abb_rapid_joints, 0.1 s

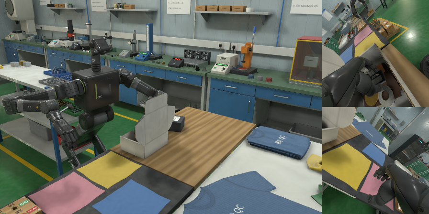R joints 112 106 -101 123 78 -58 17, 374 -458 976, 9 0 -100, 100 5 9, 58, tips 15 10 124, 21 83 126, 4 83 125, -13 84 121, -27 86 109. L joints 66 23 -64 93 80 -71 -26, 454 -25 881, 0 0 -100, -6 100 0, 33, tips 15 -22 124, 24 -69 126, 6 -69 125, -11 -43 56, -22 -42 51. Torso joints 266. Base. Camera 1516 -1076 1659, -61 71 -36, 76 65 1
T_ROB_R: MoveAbsJ [111.8,106.1,-100.7,122.5,78.1,-57.8,16.6], vmax, fine, tool0;
T_ROB_R: g_MoveTo 58.4;
T_ROB_R: Set_thumb [14.6,9.8,124.2];
T_ROB_R: Set_index [21.4,83.1,125.6];
T_ROB_R: Set_middle [4.3,83.4,125.0];
T_ROB_R: Set_ring [-12.9,83.6,121.4];
T_ROB_R: Set_little [-27.4,85.7,109.4];
T_ROB_L: MoveAbsJ [65.6,22.5,-63.5,93.4,79.9,-71.2,-25.7], vmax, fine, tool0;
T_ROB_L: g_MoveTo 32.8;
T_ROB_L: Set_thumb [15.2,-21.5,124.3];
T_ROB_L: Set_index [23.9,-69.1,125.7];
T_ROB_L: Set_middle [6.2,-69.4,124.9];
T_ROB_L: Set_ring [-10.5,-43.3,55.6];
T_ROB_L: Set_little [-22.1,-41.7,50.9];
Set_torso [266.1];
Set_base [0.0,0.0,0.0];

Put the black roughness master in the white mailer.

T_ROB_R: g_MoveTo 58.6;
T_ROB_R: Set_thumb [14.7,9.3,124.2];
T_ROB_R: Set_index [21.5,82.9,125.6];
T_ROB_R: Set_middle [3.5,84.0,125.5];
T_ROB_R: Set_ring [-12.8,83.2,121.4];
T_ROB_R: Set_little [-27.9,85.7,109.4];
T_ROB_L: MoveAbsJ [65.0,22.6,-63.7,93.3,79.6,-70.7,-26.0], vmax, fine, tool0;
T_ROB_L: g_MoveTo 17.9;
T_ROB_L: Set_thumb [17.1,-41.5,119.2];
T_ROB_L: Set_index [22.8,-58.9,122.7];
T_ROB_L: Set_middle [6.4,-60.7,121.8];
T_ROB_L: Set_ring [-10.8,-43.6,55.4];
T_ROB_L: Set_little [-21.6,-41.7,50.9];
Set_base [0.0,-0.2,0.0];
